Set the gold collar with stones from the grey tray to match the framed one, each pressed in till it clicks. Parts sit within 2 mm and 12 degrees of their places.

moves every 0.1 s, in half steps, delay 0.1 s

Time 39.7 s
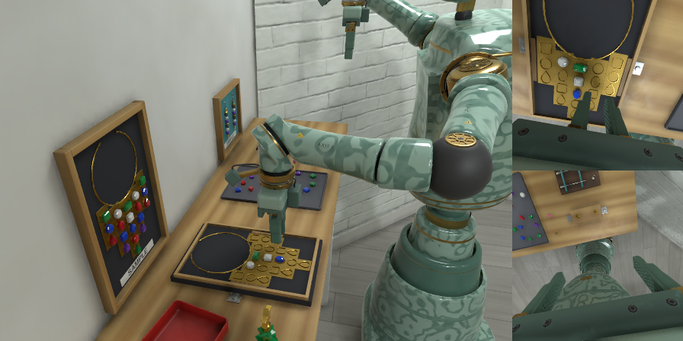C530 R568574539500600500524500597110e590535606 L509632416500600500531500595022e569575375

L494496625500510500500e433512552
L494500625503510501500e435514558
L493502623503510501500
L495506615500508500500
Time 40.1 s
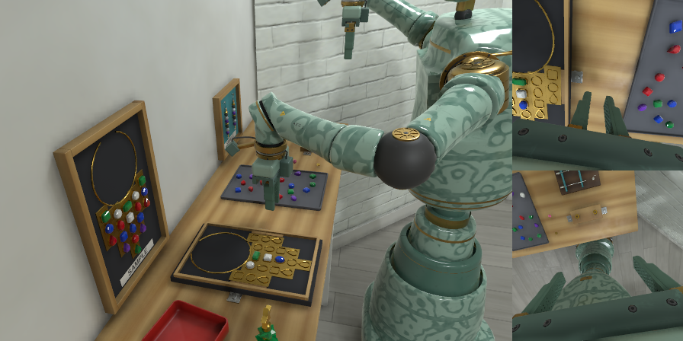C530 R567574539500600500524500597110e590535606 L507632443500600500538500592022e554578388

L496512605500508500500
L495518586503506501500
L499524565503504501500
L499526543500504500500
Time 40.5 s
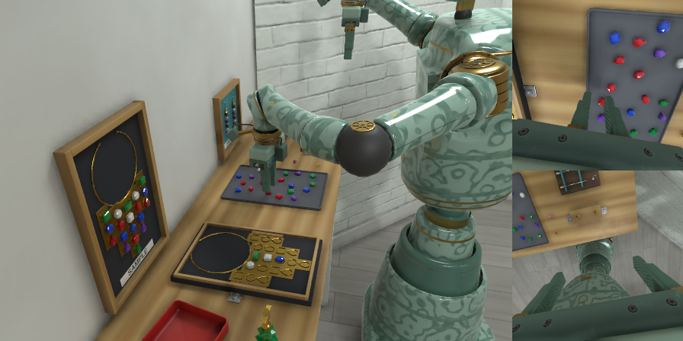C530 R567574540500600500524500597110e590535606 L506637464500600500543500590022e545581401

L500524526
L500514512
hold
hold
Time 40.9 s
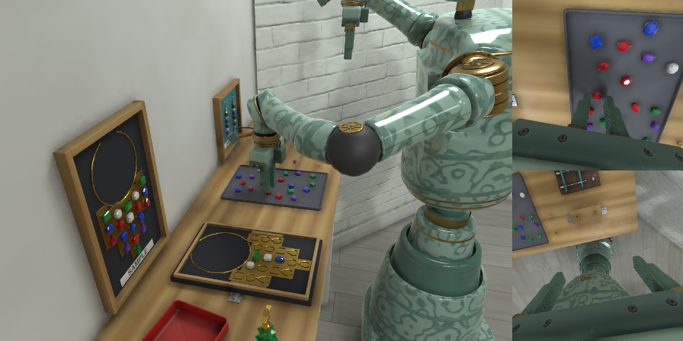C530 R567574540500600500524500597110e590535606 L506639466500600500544500590022e543583404

hold
hold
L500510500500502500500
L500520500500506500500
L500514500
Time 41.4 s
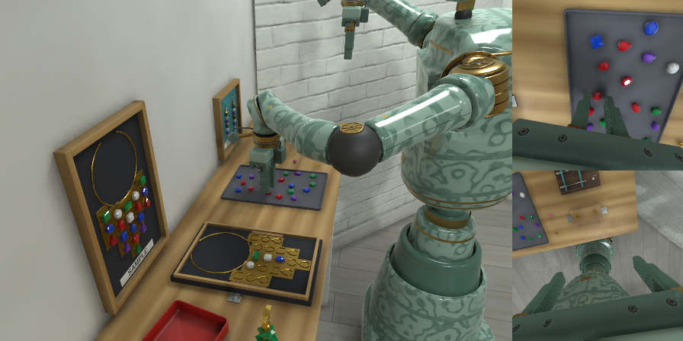C530 R567574540500600500524500597110e590535606 L506642466500600500545500589022e544584404

L500502500501500502486
hold
L502500499500500500500
hold
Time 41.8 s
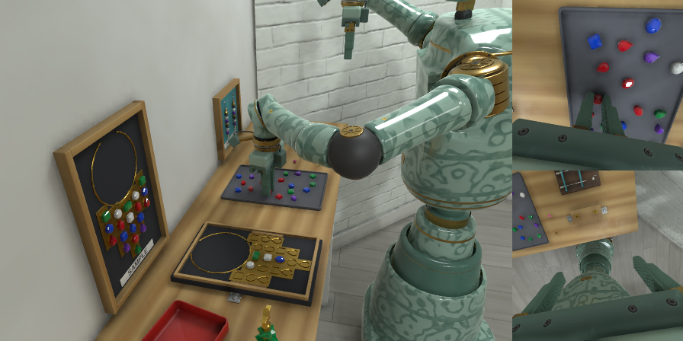C530 R568574540500600500524500597110e590535606 L506642466500600500546500589014e544584404

L500498500
L500486500
L501472497
L503464482
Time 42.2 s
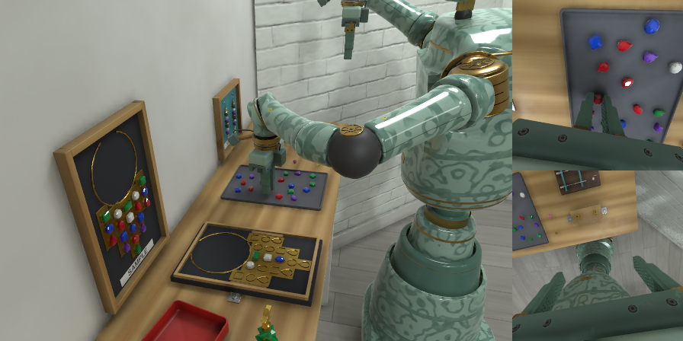C530 R567574540500600500524500597110e590535606 L506638465500600500546500589014e544583404

L508464460
L512468421500502500500
L516474388
L520486371499504498500
